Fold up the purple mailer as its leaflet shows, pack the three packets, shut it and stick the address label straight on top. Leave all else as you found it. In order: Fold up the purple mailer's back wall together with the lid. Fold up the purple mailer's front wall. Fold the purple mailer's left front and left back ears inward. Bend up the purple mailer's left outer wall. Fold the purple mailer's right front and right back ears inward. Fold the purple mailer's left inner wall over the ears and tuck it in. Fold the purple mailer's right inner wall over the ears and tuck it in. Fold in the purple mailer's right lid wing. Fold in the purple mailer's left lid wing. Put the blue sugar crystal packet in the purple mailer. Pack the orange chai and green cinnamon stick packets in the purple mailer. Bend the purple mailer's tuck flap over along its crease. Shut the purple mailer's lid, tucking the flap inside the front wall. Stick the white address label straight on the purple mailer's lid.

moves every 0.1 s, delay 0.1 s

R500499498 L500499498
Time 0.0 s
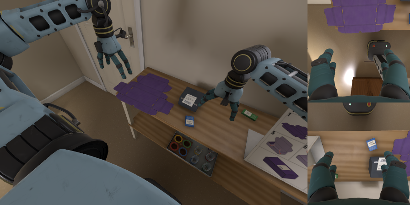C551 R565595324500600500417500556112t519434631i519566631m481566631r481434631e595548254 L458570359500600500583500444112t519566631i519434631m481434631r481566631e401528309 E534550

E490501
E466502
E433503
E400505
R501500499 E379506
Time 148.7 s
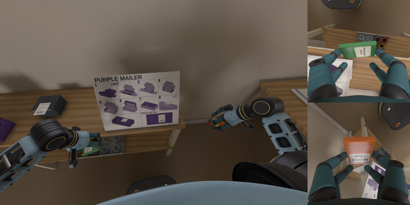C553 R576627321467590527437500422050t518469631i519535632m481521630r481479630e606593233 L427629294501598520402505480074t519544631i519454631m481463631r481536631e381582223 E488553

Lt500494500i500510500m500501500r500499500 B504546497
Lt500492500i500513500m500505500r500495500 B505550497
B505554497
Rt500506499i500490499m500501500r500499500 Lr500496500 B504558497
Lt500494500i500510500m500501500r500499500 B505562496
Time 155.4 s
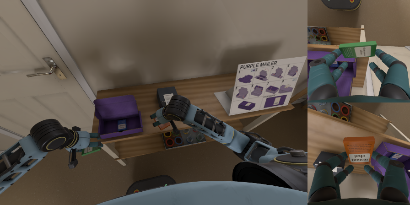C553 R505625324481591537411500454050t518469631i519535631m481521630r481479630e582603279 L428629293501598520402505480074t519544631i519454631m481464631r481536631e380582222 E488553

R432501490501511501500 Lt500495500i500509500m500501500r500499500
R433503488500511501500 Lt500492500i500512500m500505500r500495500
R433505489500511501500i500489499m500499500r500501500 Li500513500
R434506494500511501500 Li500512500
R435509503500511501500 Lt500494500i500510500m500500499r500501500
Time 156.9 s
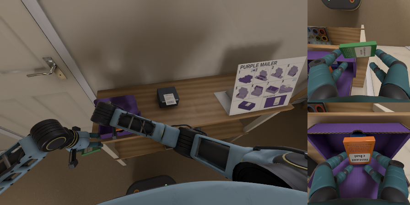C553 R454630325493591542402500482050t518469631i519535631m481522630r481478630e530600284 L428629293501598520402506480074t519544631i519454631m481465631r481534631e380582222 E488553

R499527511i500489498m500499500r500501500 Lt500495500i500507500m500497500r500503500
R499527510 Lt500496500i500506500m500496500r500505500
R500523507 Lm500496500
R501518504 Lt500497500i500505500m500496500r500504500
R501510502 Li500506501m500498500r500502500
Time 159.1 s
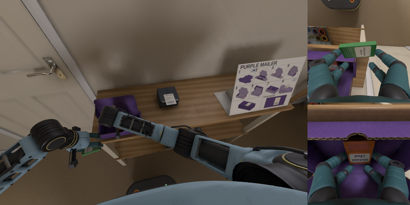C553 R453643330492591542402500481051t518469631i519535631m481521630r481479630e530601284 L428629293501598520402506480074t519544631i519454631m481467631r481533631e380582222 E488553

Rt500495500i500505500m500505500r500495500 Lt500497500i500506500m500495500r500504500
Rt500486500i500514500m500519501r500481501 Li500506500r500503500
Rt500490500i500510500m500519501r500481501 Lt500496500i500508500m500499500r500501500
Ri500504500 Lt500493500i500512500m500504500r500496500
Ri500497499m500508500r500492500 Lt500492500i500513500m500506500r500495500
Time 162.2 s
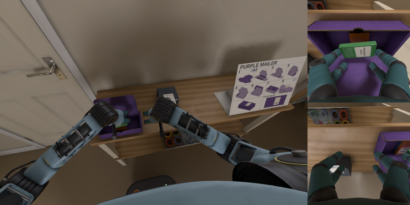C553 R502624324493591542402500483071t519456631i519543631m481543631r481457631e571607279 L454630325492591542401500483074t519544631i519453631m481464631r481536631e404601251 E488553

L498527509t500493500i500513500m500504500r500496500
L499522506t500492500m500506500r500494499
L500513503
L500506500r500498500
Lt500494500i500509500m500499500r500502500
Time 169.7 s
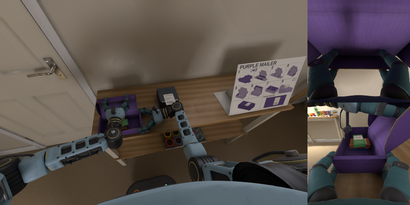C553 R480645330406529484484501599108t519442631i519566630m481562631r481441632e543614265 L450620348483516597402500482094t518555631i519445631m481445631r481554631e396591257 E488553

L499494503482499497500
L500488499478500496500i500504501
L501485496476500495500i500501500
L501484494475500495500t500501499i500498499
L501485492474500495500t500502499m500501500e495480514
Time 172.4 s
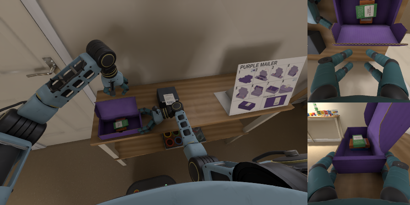C553 R480645329406529484483500599108t518441631i519565630m481562631r481441632e544614264 L456602348497598519402500481027t519523630i519480629m481480629r481521629e409569283 E488553

L503509483493500499500
L505506478494500499500m500497500r500503500e496503497
L505506475493500499500e492499496
L505508475492500498500e491496497
L505510475492500498500e490494497
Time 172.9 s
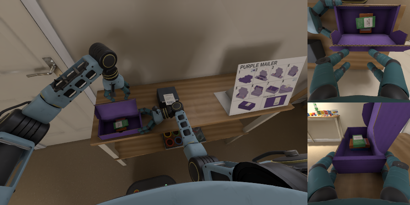C553 R480645329406529483483500598108t518441631i519565630m481562631r481441632e544614264 L457606343499600508402500481043t519530631i519470631m481470631r481530631e410570283 E488553

L505513477492500498500e492496497
L504515478492500499500t500501500e495500497
L504518480494500499500
Rm500481504r500516503 L504519480498500499500
L504520481504500500500
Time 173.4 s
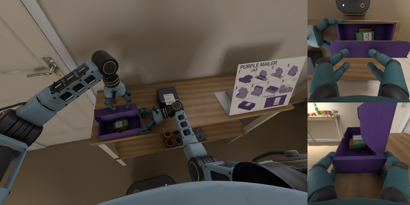C553 R480645329406529483483500598108t518441631i519565630m481562631r481441632e544614264 L459611334501600497402500481044t519530631i519470631m481470631r481530631e406569281 E488553

L503520481511500502500
L503519481517500504500
L503517480522500504500
L504516480524500505500t500501501
L504516480525500505500
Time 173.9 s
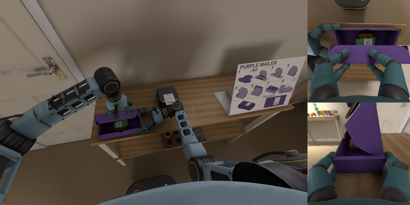C553 R480645330406529484483500599108t518441631i519565630m481562631r481441632e543614265 L460618326497599512402500481044t519530631i519470631m481470631r481530631e401574276 E488553

L504517481525500505500
L504519482525500504500i500499501
L503520484525500504500
L503520486525500504500
L503520487522500504500t499500500e499519483
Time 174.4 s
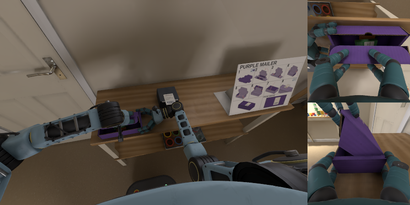C553 R480645330406529484483500599109t518441631i519566630m481562631r481441632e543614265 L462624319491589545402500481044t519530632i519470631m481470631r481530631e395579268 E488553

L503519488517500503500
L503517489
L503515490499500499500r500501501
L503513491490500498500
L502513493482500496500m500500501
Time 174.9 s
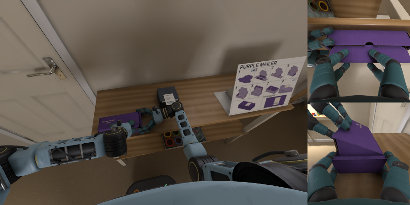C553 R480645330406529484483500599108t518441631i519565630m481562631r481441632e544614264 L463631315488578562402500481045t518530632i519470631m481470631r481530631e395585263 E488553

L502514495478500496500
Rt501511503i499483505m499481504r499516503 L501514497478500495500
L501513497481500496500t501500500i500501500m500500499
L501510498487500497500
hold
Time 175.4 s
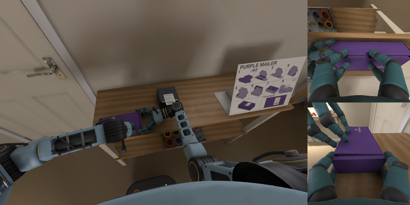C553 R480645329406529483483500598109t519441631i519565630m481561631r481440632e544614264 L463637313492592539402500481045t518530632i519469632m481470631r481530631e396584264 E488553

L500502499
Lm500500501
hold
Rt499510502i499486504m499484503r499514503 Lt500496500i500504500m500503501r500496500
Rt500504501i500494502m500493502r500506501 Lt500487500i500513500m500512500r500487500
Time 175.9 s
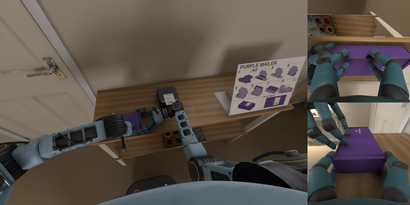C553 R480645329406529483483500598110t520440631i519566630m481562631r481441632e544614264 L463638312494594534402500481044t519530632i519470632m481470631r481530631e396584264 E488553

Rt500499500i500501500m500501500r500499500 Lm500513500
Rt500498500i500503499m500503500r500497500 Li500511499m500513499r500487499
Rt500496500i500504498m500504499r500495500 Lt500494499m500506499r500493499
Rt499492498i500506496m500508497r500491497 Lm500504500r500493500
Rt499492498i500506497m500506498r500493498 Li500503499m500503499r500496499
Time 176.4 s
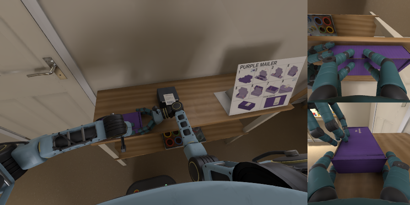C553 R480645329406529483483500598112t520435630i519570629m481565631r481436631e544614265 L463638312493594533402500481017t519516631i519483631m481483631r481521631e396584264 E488553

Ri500501500m500504499r500495498 Lt500495498i500509497m500508497r500490497
Rt499499500i500498502m500501500 Lt500491497i500514495m500514495r500484494
Li500513495m500513495r500485495
Lt500504502i500494503m500495503r500502502
L498492498i500490504m500491504
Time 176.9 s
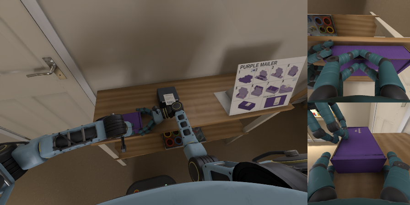C553 R480645329406529483483500598112t518429629i519571629m481571629r481430629e544613264 L463638312494594533402500481000t519508629i519495627m481495627r481508628e396584264 E488553

R501499499t500501500i500499500 L495483497
R509497501500499500500 L488479501499500498500
R521495503 L481479508496501497500
R530492506500499500500 L471484518493501494500
R534492507500499500500 L462488527490501492500m500499500
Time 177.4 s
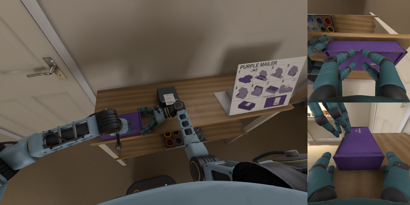C553 R483644330406529483482500598112t518430629i519570629m481571629r481430629e545614265 L459632313496595531402502482014t519515631i519485631m481486631r481515631e393581263 E488553

R527493505 L455491534489501490500
L452492537488501489500
R506498500500499500500 L452493538488501488500
L453494537488501488500
L465495527492501491500
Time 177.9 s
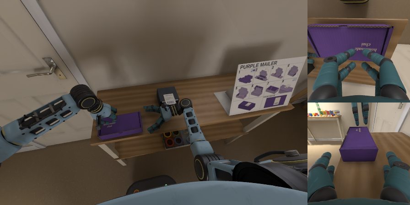C553 R491642331406530482481500598112t518430629i519570629m481571629r481430629e549614266 L441629327510598514402513482014t519515631i519485631m481485631r481515631e387575260 E488553

L480496515
hold
L498499500500500500500
R501499499
hold
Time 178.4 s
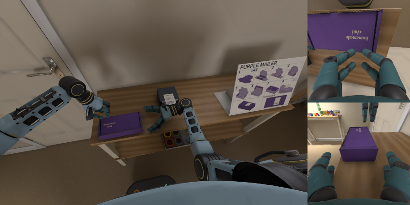C553 R492642331406530481481500598112t518430629i519570629m481571629r481430629e549614266 L434628332517598509403518482014t519515631i519485631m481485631r481515631e387573261 E488553

hold
hold
R509493499508510494500t500503502i500497502m500494502r500505502
R517485498516519488500t500511502i500489502m500485502r500513502 L502500499500499501500
R524479497522527483500t500511502i500489502
R526476497525529481500t500512501i500489501m500488501r500512501e498504433
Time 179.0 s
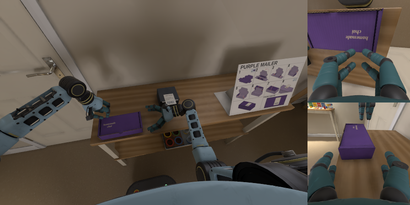C553 R495640332408538496492492599112t518437631i519564631m481562631r481437631e550615260 L434628332516598509403518481014t519515631i519485631m481485631r481515631e387573260 E488553

R527478498526529481500t500512500i500487500m500489500r500512500
R526481499528527481500t500512500i500488500m500489500r500511500 L500499499
R526487499531524481500t500511500i500488500m500489500r500511500e503490440
R525491499533520481500t500512500i500488500m500489500r500511500e510487443
R525495498535518481500t500512500i500488500m500489500r500511500e510483446
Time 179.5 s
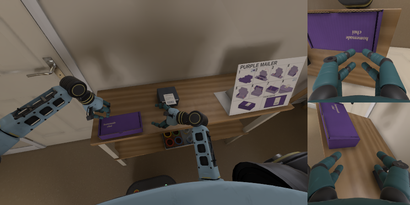C553 R506633333429553547521452585077t518454631i519547631m481546631r481453631e549615233 L434628332516598509403517481014t519515631i519485631m481485631r481515631e387573261 E488553

R524498498535517481500t500512500i500488500m500489500r500511500
R524499498535517480500t500512500i500488500m500489500r500511500
R523501499535517480500t500512500i500488500m500488500r500512500
R523501499536517480500t500512500i500488500m500488500r500512500
R523502500535517480500t500512500i500488500m500487500r500513500
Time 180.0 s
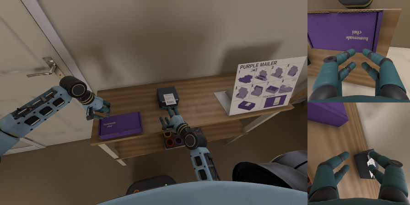C553 R516632334458536583518413546042t518473631i519530631m481530632r481469632e552607214 L434628333516598509403517481014t519515631i519485631m481485631r481515631e387573262 E488553

R523503503533516481500t500506500i500488500m500488500r500513500
R521504509529514484500t500506500i500494500m500494500r500506500
R519506521520510489500t500503500i500494500m500495500r500506500
R515507531512506494500t500504499i500496499m500495498r500505498
R510505527t500507498i500491497m500489497r500510497
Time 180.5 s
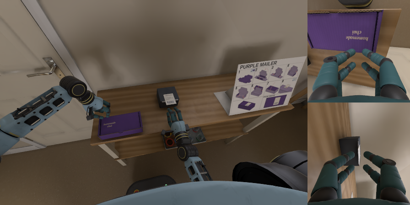C553 R525633338481506598501400506019t518484631i519518631m481518632r481482632e556607213 L434628333516598509403517481014t519515631i519485631m481485631r481515631e387573262 E488553

R506503516502502499500t501500500i500499500m500499500r500501500
Rt500498501
hold
hold
hold
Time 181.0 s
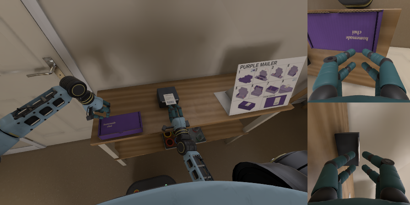C553 R527634344483503599500400503016t519484631i519516631m481515631r481485631e556610219 L434628332516598509403517481014t519515631i519485631m481485631r481515631e387573261 E488553

hold
hold
R500500499 L501499500
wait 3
R499499507
R498499515
R497499521
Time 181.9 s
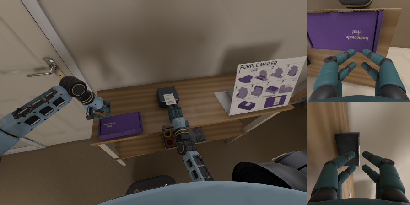C553 R526634344483503599500400503016t518484631i519516631m481516631r481485631e555610219 L434628333516598509403517481014t519515631i519485631m481485631r481515631e387573262 E488553

R497499521 L501500499
R498499514
hold
L501499499
hold
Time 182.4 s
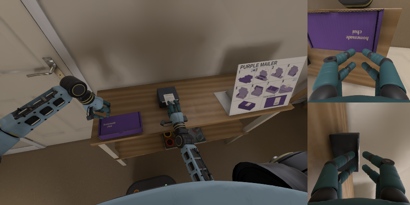C553 R525634351483503599500400503016t518484631i519516631m481516631r481485631e553613225 L434628332516598509403517481014t519515631i519485631m481485631r481515631e387573261 E488553

hold
Rt500506500i500495500m500495500r500505500
hold
Rt500506500i500495500m500495500r500505500
Rt500506500i500495500m500495500r500506500
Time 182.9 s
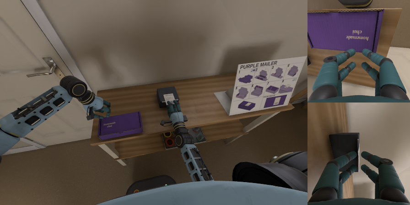C553 R525634351483503599500400503008t518489632i519512631m481512631r481488631e553613225 L434628333516598509403517481014t519515631i519485631m481485631r481515631e387573262 E488553

Rt500506500i500495500m500495500r500505500
Ri500495500m500495500r500506500
Ri500495500m500495500
Rt500504498i500495498m500495498r500505498
Rt500505497i500494496m500493496r500506496
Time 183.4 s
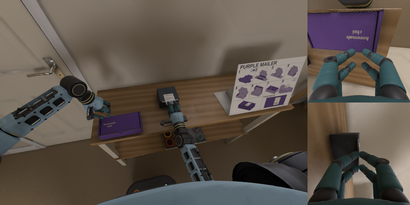C553 R525634351483503599500400503000t518494632i519508632m481508632r481493632e553613225 L434628333516598509403517481014t519515631i519485631m481485631r481515631e387573262 E488553

hold
Ri500494497
hold
hold
hold
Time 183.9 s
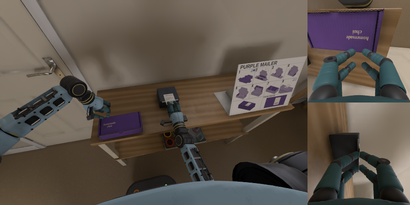C553 R525634351483503599500400503000t518495631i519508631m481507631r481494630e553613225 L434628333516598509403517481014t519515631i519485631m481485631r481515631e387573261 E488553

hold
Re505501502
Re511502504
Re517502505
Re522502507
Re527502510
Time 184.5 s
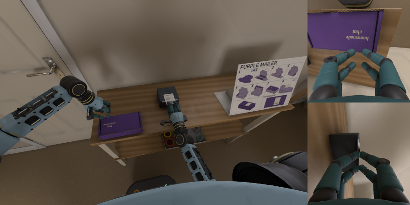C553 R525634351483503599500400503000t518495631i519508631m481507631r481494630e556613226 L434628333516598509403517481014t519515631i519485631m481485631r481515631e387573261 E488553

Re534501514
R500500499e542499520
R500500499e550497528
Re555493538
Re557488546
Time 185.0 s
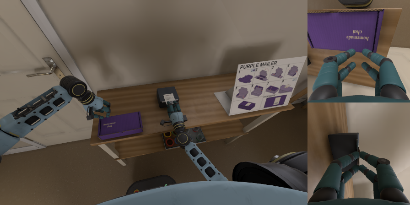C553 R525634351484503599500400503000t518495631i519508631m481507631r481494630e570613232 L434628333516598509403517481014t519515631i519485631m481485631r481515631e387573261 E488553

Re554483553
R501499497499499500500e545481549
R502493493497499499500e533483530
R503487486495499499500e524486509
R505482476494500499500e520487493
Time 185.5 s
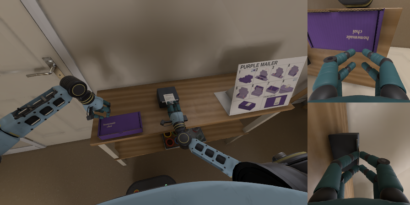C553 R525633350483505598499400505000t518495631i519508631m481507631r481494630e590607249 L434628332516598509403517481014t519515631i519485631m481485631r481515631e387573261 E488553

R503480468495500499500
R498482465
R487485465498500499500r500504499
R469488471497499500500
R453491476497499500500
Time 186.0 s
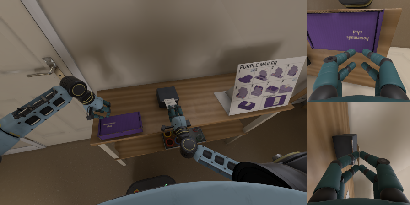C553 R524627338483512598498401511000t518495631i519508631m481507631r481494630e596603245 L434628333516598509403517481014t519515631i519485631m481485631r481515631e387573262 E488553

R441493481496499500500
R435494483496499499500
R433495484495499499500
R433496482495498499500
R435499478495498499500
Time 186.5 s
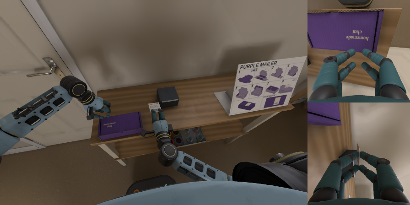C553 R500624331483518597497402517000t518495631i519508631m481507631r481494631e579612242 L434628333516598509403517481014t519515631i519485631m481485631r481515631e387573262 E488553

R436501475495498499500
R437503473495498499500
R437504472495498500500
R438505472495499500500
R446504475496499500500
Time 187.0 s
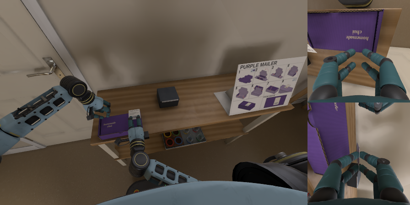C553 R473626321482525595495403524000t518495631i519508631m481507631r481494631e557616241 L434628333516598509403517481014t519515631i519485631m481485631r481515631e388573262 E488553

R464502483
R483500491t500503499m500495498r500506497
R496500496499499500500
hold
hold
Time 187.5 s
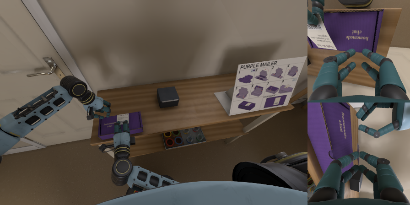C553 R461626316481527594495404527000t518495631i519508631m481506630r481494631e544615240 L435628333516598509403517481014t519515631i519485631m481485631r481515631e388573262 E488553

R500504504495499499500e498500504 L514500501498500503500
R499508507490500498500e495500510 L527502504496500507500
R500511509486500497500e494501515 L539503507495500510500
R501513507484500497500e495501517 L543503508494500511500
R501512502484500497500e496500517 L540503506495500509500
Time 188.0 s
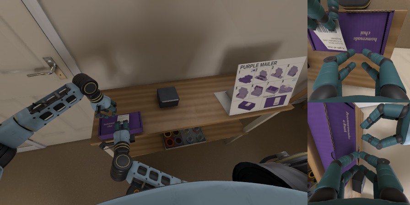C553 R461629318482538591492407537000t518495631i519508631m481506630r481494631e543615242 L443629334509600504402509480014t519515631i519485631m481485631r481515631e393574268 E488553

R501511498484500497500e497500516 L536503505496500508500
R501507496e498500512 L528505503
R501504497 L522506503499500503500
R501502498497500499500 L516508502
L513508501
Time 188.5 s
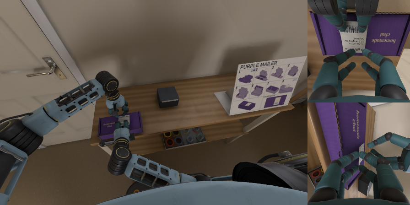C553 R461633317483552583490415551000t518495631i519508631m481506630r481494631e542615247 L455631336500600500402500480014t519515631i519485631m481485631r481515631e405575277 E488553

L509510501
L505511500
L503512500
L501512499
L501508499
